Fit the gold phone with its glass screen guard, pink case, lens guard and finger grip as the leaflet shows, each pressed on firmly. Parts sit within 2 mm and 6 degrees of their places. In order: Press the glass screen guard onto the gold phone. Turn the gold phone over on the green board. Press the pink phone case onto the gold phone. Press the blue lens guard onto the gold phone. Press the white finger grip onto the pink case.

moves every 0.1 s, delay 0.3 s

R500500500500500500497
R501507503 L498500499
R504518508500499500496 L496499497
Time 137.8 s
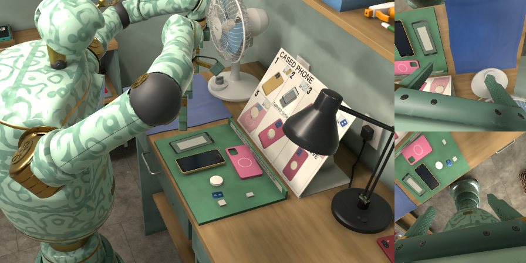C537 R492679504500600500502500400110e482620432 L499705614500600500499500600110e435673639

R507529513 L495499495
R509537517500499500495 L494500493
R510541519 L492500493
R509542519501499500496 L492500493
R509542519501498499500 L492499493
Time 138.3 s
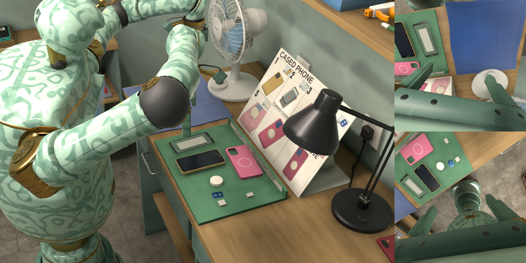C537 R494689508500600500503500400098e485624435 L497705612500600500499500600110e434672639

R510541519500498499495 L492499493
R510542520 L492500493
R510542520501499500496 L493500493
R510541519 L493499493
R510541519501498499495 L492499493
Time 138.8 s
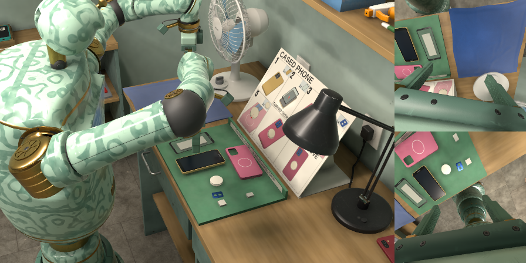C537 R500712519500600499506499400089e493639447 L493705608500600500499500600110e431671640

R510541519 L492500493
R510541519500499499500 L493500493
R509537517 L494499494
R507529513501499499500 L495499495
R504518508 L496499496
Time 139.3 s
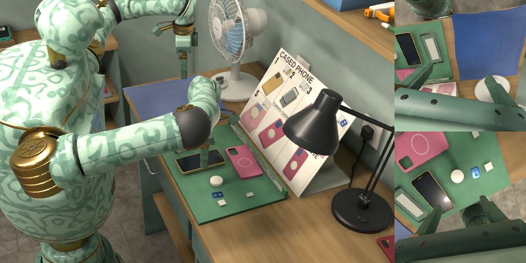C537 R505735529500600499508499400080e496656460 L489705605500600500499500600110e429670640

R502506503501500499497
R501500501500500499497
hold
hold
R500500499
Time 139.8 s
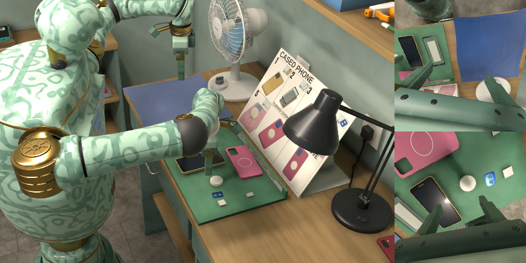C537 R508746534500600500509500400077e495667467 L487705603500600500499500600110e428669640

hold
hold
hold
B501500505
B503502518
B505503534
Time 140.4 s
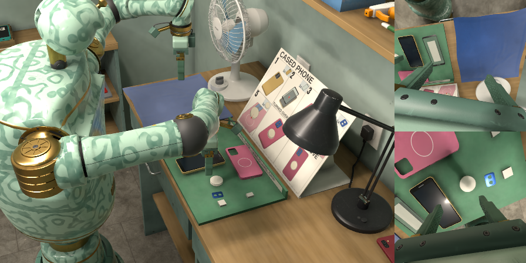C537 R508746534501600500509500400077e495667467 L487705603499600500499500600110e428669640

B507504548
B508505558
B509506564
B509506565
B509505559
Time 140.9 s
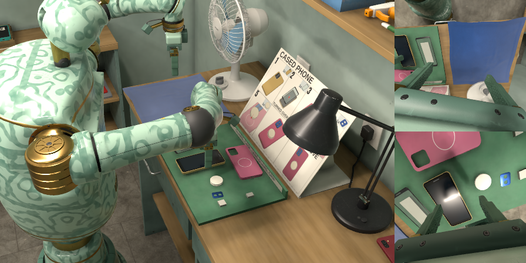C537 R507746546501600500519500402077e500667477 L479705612499600500489500599110e417669643

B508504550
B505503536
B503502519
hold
hold
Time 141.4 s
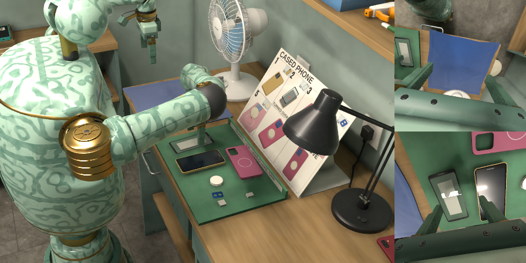C537 R499746571501600500540499408077e507667503 L457705629500600499467501594110e389669646

hold
hold
R499501500
R498510500
R497519501
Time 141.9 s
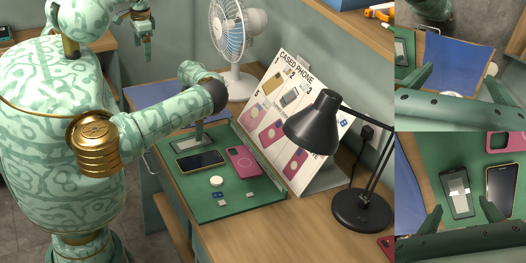C537 R497746574501600500543499410077e508667507 L454705631500600499464500593110e385669646

R497522501501500500500
R498520500
R500513500
R500507500
hold
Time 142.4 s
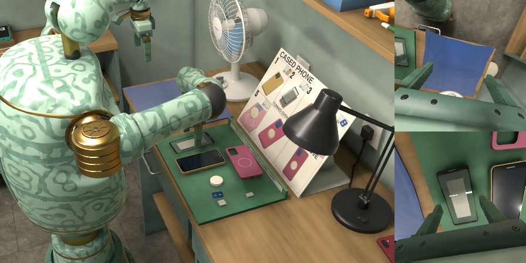C537 R496754575501600500543500410077e507672508 L454705631500600499464500593110e385669646

hold
hold
hold
R500499499500500500497
hold
R499500500500500500497
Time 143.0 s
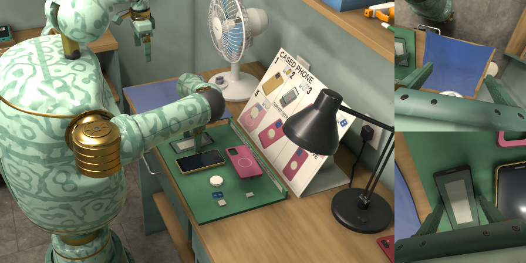C537 R496757575501600501543500410077e506675508 L454705631500600499464500593110e385669646

R499500500
R500500500500499500497
hold
R500499499500500500497
hold
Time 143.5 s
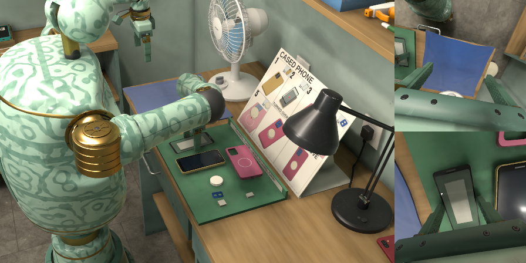C537 R496757575501600500543500410068e506675508 L454705631500600499464500593110e385669646

R499500500500500500497
R499500500
R500498500500500500497
R500491499
R501483495
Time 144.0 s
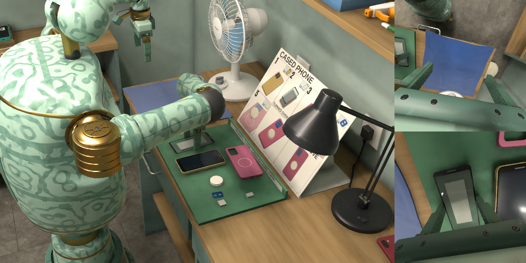C537 R496757575501600500544500410065e506675508 L454705631500600499464500593110e385669646

R505479482500502500500
R509480467500503500500
R512488457500503501500
R513496454499504501500
R511501461499504500500
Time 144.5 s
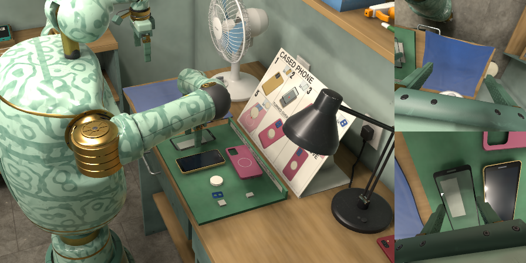C537 R498750569501600501542500409065e510670504 L454705631500600499464501593110e385669646

R507503472
R504502485499501501500
R501501495
hold
hold
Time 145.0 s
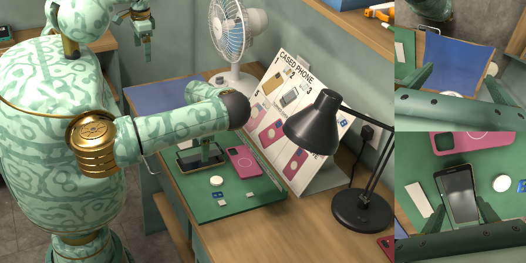C537 R503749550501600501537501407065e520664486 L454705631500600499464500593110e385669646

R499502500
R499505500
R500510500
R500512500
R499509500
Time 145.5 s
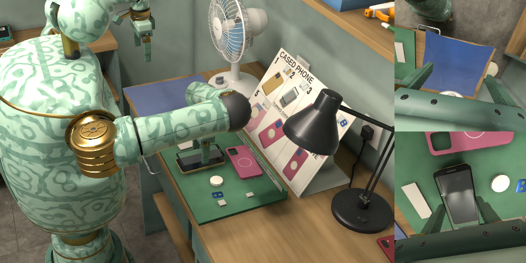C537 R503750550500600500537500407065e520664486 L454705631500600499464500593110e385669646

R500505500
hold
hold
hold
hold
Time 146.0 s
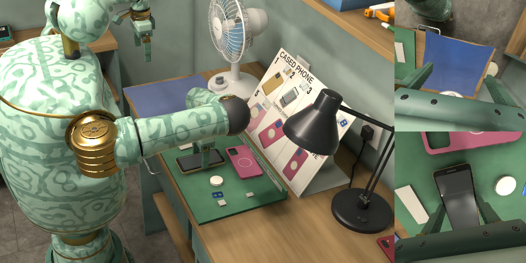C537 R503755550500600500537500407065e520668487 L454705631500600499464500593110e385669646

R499499500500500500507
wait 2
R500500499
hold
R500498500
R500496500
R500496500
hold
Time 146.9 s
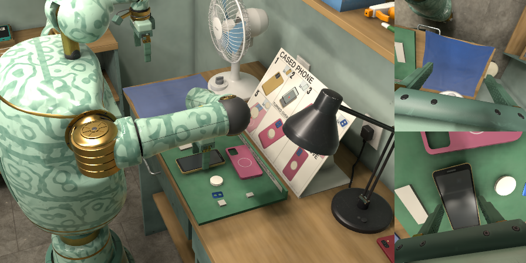C537 R503755550500600500537500407072e520668487 L454705631500600499464500593110e385669646

R499499500
R499499500500500500468
hold
hold
hold
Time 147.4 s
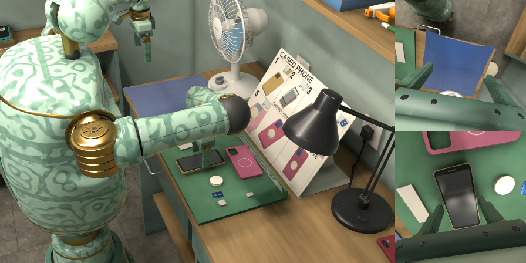C537 R503753550500600500537500407072e520667486 L454705631500600499464500593110e385669646

R500500499
R500503499
R500505499
R500505500
R499505500
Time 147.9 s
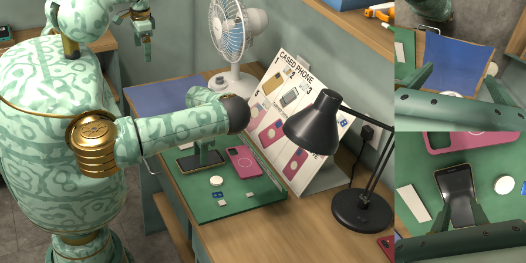C537 R503754550500600500537500407040e520667486 L454705631500600499464500593110e385669646

R499507500
R499509500
R499510500
R499511500
hold
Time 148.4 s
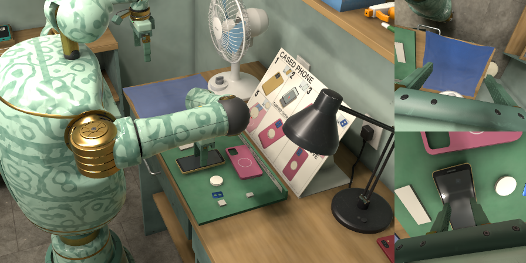C537 R503755550500600500537500407040e520668487 L453705631500600500464500593110e385669646

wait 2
R499506500
R499500500
R499497500
R498496499
R492496496
R488498494500500499540
R491499496
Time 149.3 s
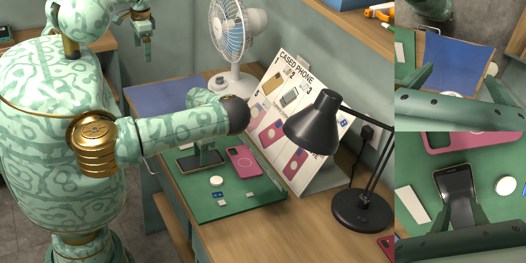C537 R503755550500600500537500407040e520667487 L454705631500600499464500593110e385669646

hold
hold
R499501500
R499506500
R500510499
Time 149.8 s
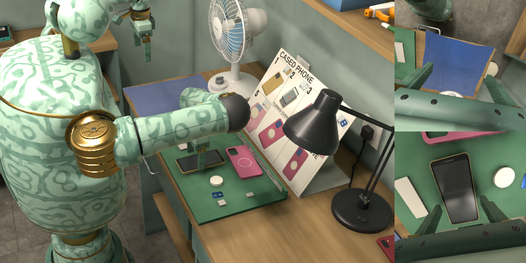C537 R500753548501600500537500407080e520666487 L454705631500600499464500593110e385669646

R500509499
R500506500
hold
hold
hold
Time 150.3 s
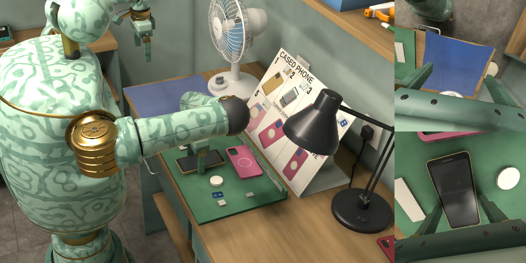C537 R500757548501600500537500407080e519668487 L454705631500600499464500593110e385669646

R500500499500500500460
R500500500500500500460
R499500500500500500460
R499500500500500500490
R499495500501500501490 L502504493497499499500
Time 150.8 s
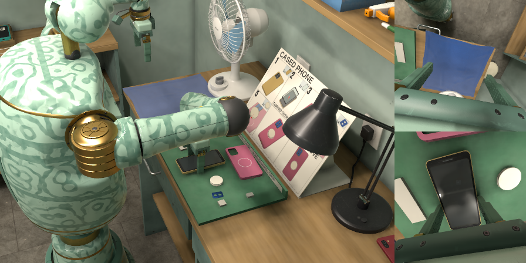C537 R500758548501600500537500407069e519669487 L454705631500600499464500593110e385669646

R499487500503500502490 L505512480492498498500
R499481501508502505500 L509519467487498498495
R497479503515504510500 L513523457483497497500
R495479504521505514500 L516524451480496496497
R494479503522505515500 L517522450479496496500
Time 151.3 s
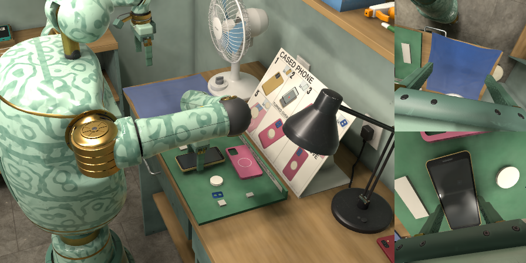C537 R499754549498600504537504407069e520668486 L455709625501600491462509592106e385669646

R493478503523506515500 L517520448477496495497
R493478502523506515500 L518517448476495495500
R492477500523505515500 L520514448475494495496
R491478499522505515500 L522511449474494494500
R490479497522506515500 L522508451473495494497
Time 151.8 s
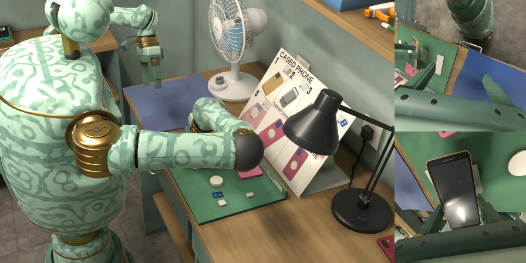C537 R496743551476587543521548415069e525673462 L464721598509588454458545579099e389676646

R489479496523506515500 L522504454472494494500
R489479495523505514500 L523501458472494494496
R489479494523505515500 L523499462472494495500
R489480493522505515500 L522496468473494495496
R488481492523505515500 L521494473473494495500
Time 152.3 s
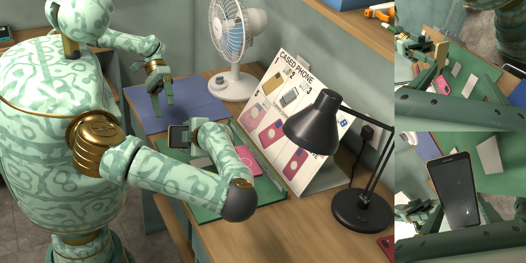C537 R491731549462552576495581442069e521688438 L476726572523554419457580542088e396691644

R489484493521505513500 L518494480476494495500
R492487494517504511500 L514496487480495496500
R494491496511503507500 L509497493487497497500
R497496498
R499498500501500501500 L500499499499499500497
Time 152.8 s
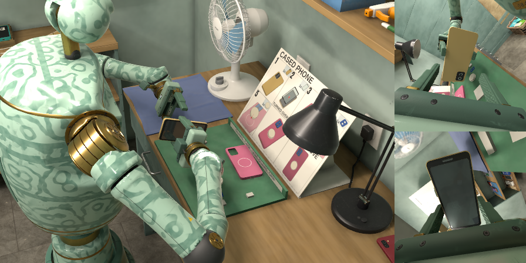C537 R486721545462508592469593479069e503711423 L487723557534509406463593495084e400713633

L499500500500500500497
L499500500500500500500
hold
hold
hold
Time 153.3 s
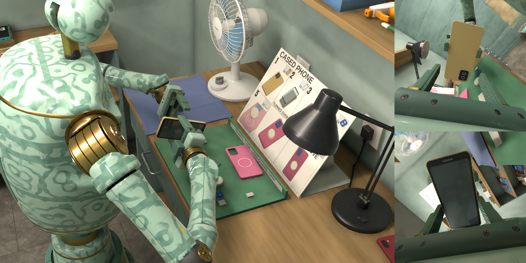C537 R485720544464500593464592486069e497718421 L489723556536500407464592486081e400719629

L502498488499500500500
L505497475498500501500
L507498472
L508499476
L506499484
L503499493
L500500498
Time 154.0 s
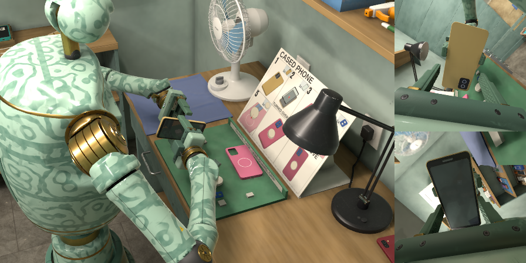C537 R485720544464500593464592486069e497718421 L491722547536499407463592485081e403722626

hold
hold
L500500500500500500460
L500500500500500500460
L499500500500500500490
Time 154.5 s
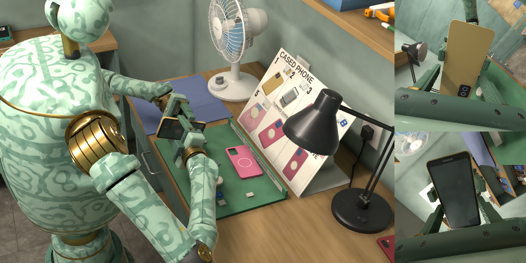C537 R485720545464500593464592486069e497718421 L492722543536499407463592485081e406724625

R499499500501500500500 L499500500500500500490
L500499500500500500490
L500499500
hold
hold
hold
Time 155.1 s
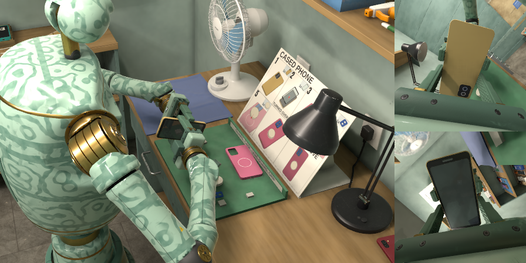C537 R485720545464500593464592486069e496718421 L492722543536499407463592485069e406724625

hold
R500500499500500500515
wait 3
R501499495
R505499485
R510500473
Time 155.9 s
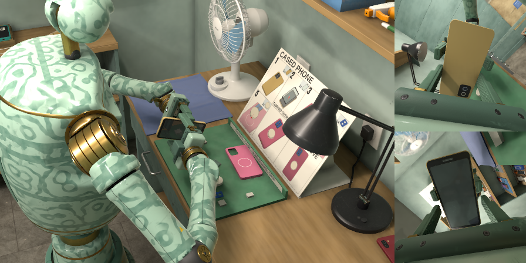C537 R485720544464500593464592486084e496718421 L492722543536499407463592485069e406724625

R514500464
R516499458e477493470 L501502499503501500500
R516499457e472496473 L504506499510502502500
R516500457e473496477 L507509499517503503500
R517500457e474496480 L510512499522504504500
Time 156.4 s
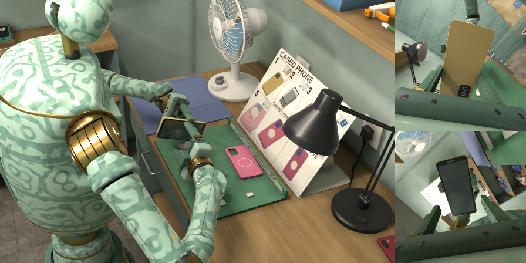C537 R490720531464500593464592486084e492714412 L492722543536500407463592485069e406724625

R518500456e476497484 L510514500525505505500
R518500457e478497487 L510515502526505505500
R517500457501499500500e477504493 L509515502526505505500
R517500457e472521504 L509515502525505505500
R515500462e471533516 L508516503525504505500
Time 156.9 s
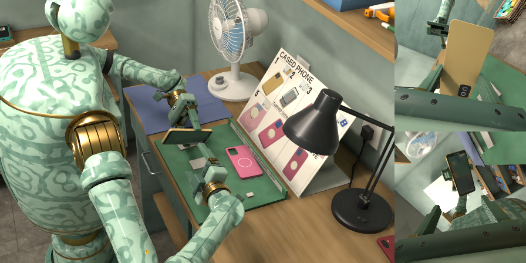C537 R500720506464500593464592486084e477711399 L497729542528537411458588523069e420713632

R512500469500500500500e476539527 L506516503525504504500
R508501480e485532528 L505515504525505504500
R503501492e494517516 L504516504525505505500
Re500505506 L503516505525505505500
L502516505525505505500
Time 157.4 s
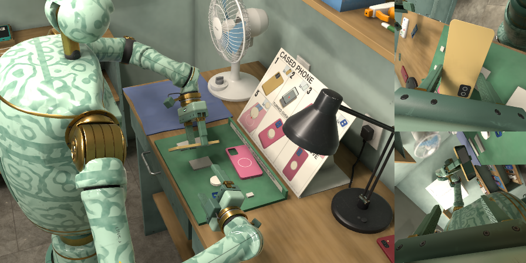C537 R508720486464500593464592486084e463723403 L501739544516576438455562565069e440701631

L501515505525505505500
L500515505525505505500
L499515505522504504500
L499515504515503503500
L499511502508501501500
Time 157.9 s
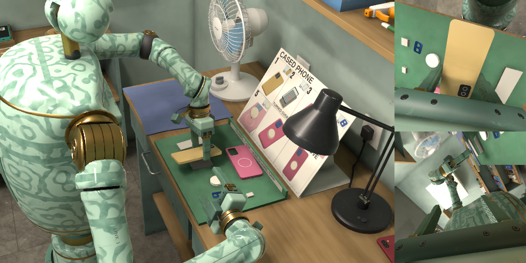C537 R508720485464500593464592486084e461727407 L503749547504598480459520589069e459691620

L499504500503501500500
L499500500
hold
hold
hold
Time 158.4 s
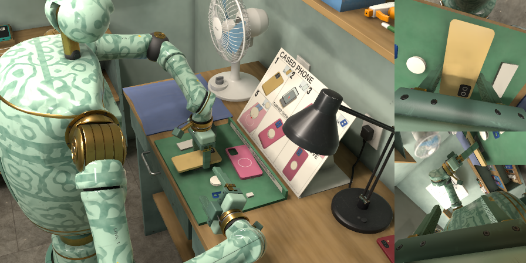C537 R508720485464500593464592486084e461727407 L503754548501600501463500593069e467687611

hold
R499499500 L499498499
hold
L499499500
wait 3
L499501500
L500503500
L500505500
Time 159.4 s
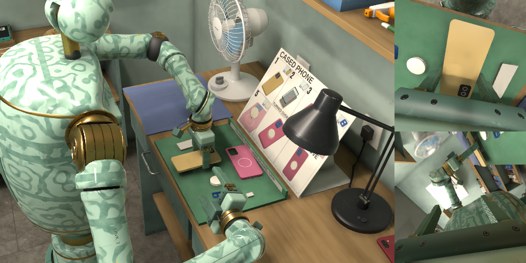C537 R508720485464500593464592486084e461727407 L503754548501600500463500593069e467687611

L500505500
L500504500
L499504500
L499504500
L499505500500499501500
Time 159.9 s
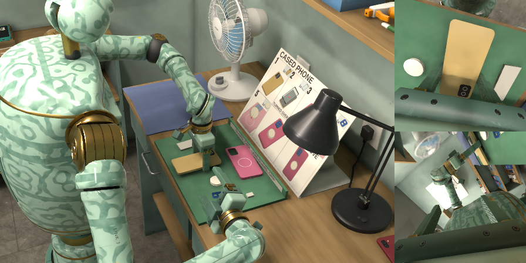C537 R508720485464500593464592486084e461727407 L503757548500600500463500593069e467689610

L499499500501500500500
hold
hold
L500500500
hold
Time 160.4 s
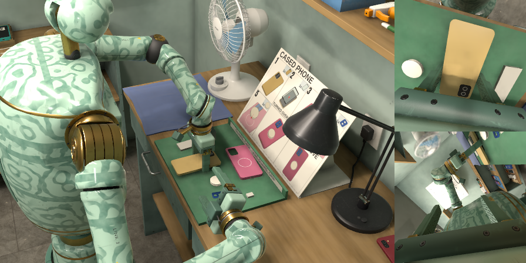C537 R508720485464500593464592486084e461727407 L503758548500600501463500593069e467689610

hold
L500500500500499500512
hold
hold
L499499500
L499494500
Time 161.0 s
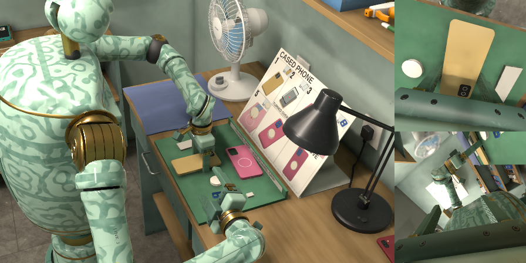C537 R508720485464500593464592486084e461727407 L503758548500600500462500593082e467689610

L500487501
L504482502500504500500
L510481504500511500500
L514485506500518500500
L514490507500524500500
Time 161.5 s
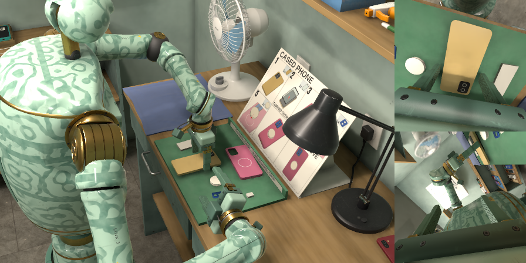C537 R508720485464500593464592486084e461727407 L503754549500600500463500593081e467688611

L514495507500526501491
L514498507500526500500
L514499507501526500485
L514499507501526500500
L514500507500526500484
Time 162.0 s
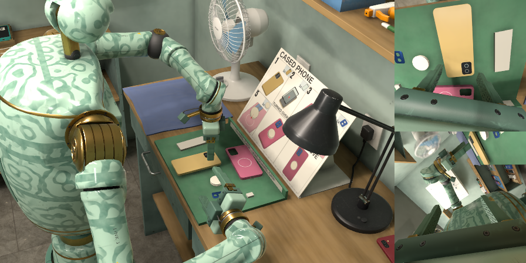C537 R508720485464500593464592486084e461727407 L510748552500600500502500600072e468685611

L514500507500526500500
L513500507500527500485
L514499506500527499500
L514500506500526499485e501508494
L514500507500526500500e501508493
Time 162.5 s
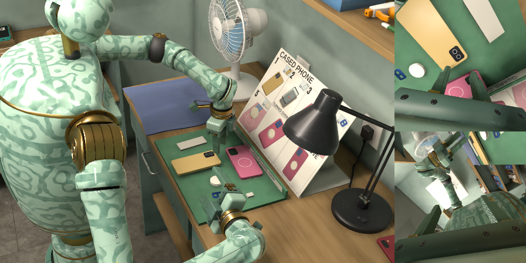C537 R508720485464500593464592486084e461727407 L518748556499600500550500586028e469688608

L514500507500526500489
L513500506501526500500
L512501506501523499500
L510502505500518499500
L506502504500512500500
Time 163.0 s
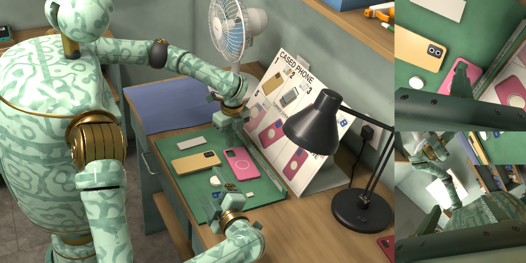C537 R508720485464500593464592486084e461727407 L526748559499600500586501551000e470691605

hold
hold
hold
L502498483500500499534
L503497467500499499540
